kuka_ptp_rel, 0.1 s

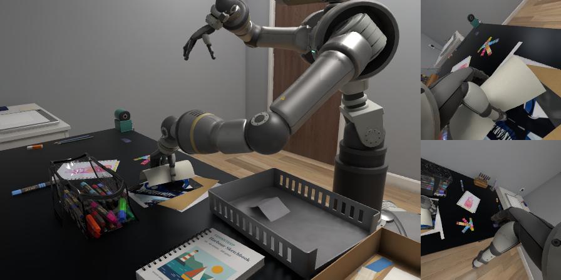R joints 108 47 -67 121 -113 98 -113, 578 -136 392, 0 0 -100, 100 0 0, 81, tips 13 -10 103, 18 89 104, 3 90 105, -11 90 102, -24 88 86. L joints 64 36 -62 82 64 -51 -13, 662 116 39, -1 2 -100, -65 76 2, 68, tips 13 0 105, 17 -80 105, 3 -80 105, -11 -76 102, -23 -76 91. Torso joints 205. Camera 393 1075 467, 12 -94 -30, -99 -12 -3

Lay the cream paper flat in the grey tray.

L: PTP_REL {A1 0.29, A2 0.21, A3 0.17, A4 0.47, A5 0.11, A6 -0.52, A7 0.25}
L: GRIP(65.9)
L: SET_thumb({thumb_x 0.0, thumb_y 1.0, thumb_z -0.3})
